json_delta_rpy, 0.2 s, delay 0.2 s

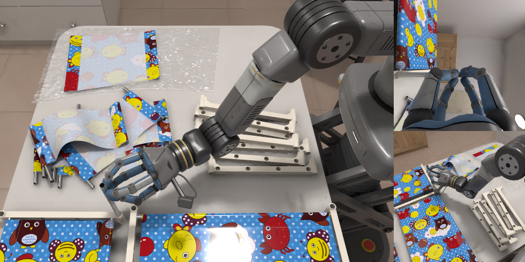R 623 219 160, 87 49 -3, 35 -58 74, 10, tips 0 -10 121, 12 0 122, 0 13 122, -12 0 122. Camera 478 493 735, -2 -58 -82, -100 1 1

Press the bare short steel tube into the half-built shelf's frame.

{"arm": {"position": {"x": -12.3, "y": -6.4, "z": 0.9}, "grip": 0.53, "thumb": {"thumb_x": 0.0, "thumb_y": -19.3, "thumb_z": 1.0}, "index": {"index_x": 20.1, "index_y": 0.0, "index_z": 0.6}, "middle": {"middle_x": 0.0, "middle_y": 19.1, "middle_z": 0.6}, "ring": {"ring_x": -19.1, "ring_y": 0.0, "ring_z": 0.6}}}
